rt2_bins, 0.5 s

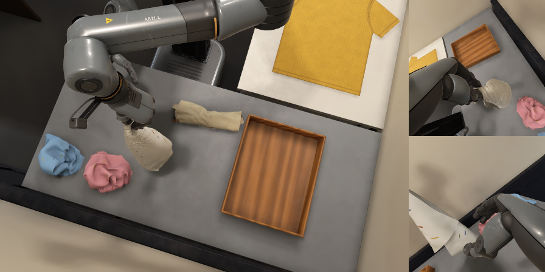R 469 4 270, 59 73 -35, 77 -63 0, 56, tips 17 10 123, 27 83 125, 6 83 125, -16 83 121. L 606 126 474, 15 -35 -92, 14 -92 37, 0, tips 17 -46 123, 24 -55 126, 6 -45 123, -13 -47 121. Base. Camera 721 349 1165, -19 -6 -98, -30 95 0

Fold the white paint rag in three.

0 128 128 128 128 128 128 106 128 128 128 128 128 128 128 128 128 128 128 128 128 128 128 128 128 128 254 128 128 128 128 128 128 128 128 128 128 128 128 128 128 128
